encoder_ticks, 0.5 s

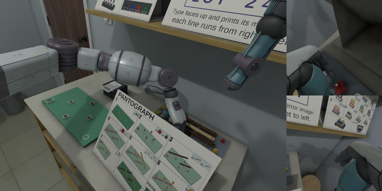R joints 149 38 -81 117 -91 115 -78, 590 -99 522, 0 -1 -100, 87 -50 0, 119, tips 21 -14 152, 30 130 154, 6 130 155. L joints 109 48 -93 87 119 -62 -66, 741 182 59, -1 0 -100, 8 100 0, 27, tips 22 -25 153, 22 -91 155, 8 -54 93. Torso joints 434. Base. Camera 334 -136 609, 48 66 -58, 83 -56 6
3746,2482,1121,3375,1008,3355,1160,119,21,-14,152,30,130,154,6,130,155,3285,2593,989,3035,3399,1341,1292,27,22,-25,153,22,-91,155,8,-54,93,434,0,0,2048

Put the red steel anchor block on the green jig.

3744,2483,1120,3376,1007,3354,1160,119,21,-14,152,30,130,154,6,130,155,3264,2583,977,3027,3392,1371,1286,27,22,-25,153,22,-91,155,8,-55,93,435,0,0,2048
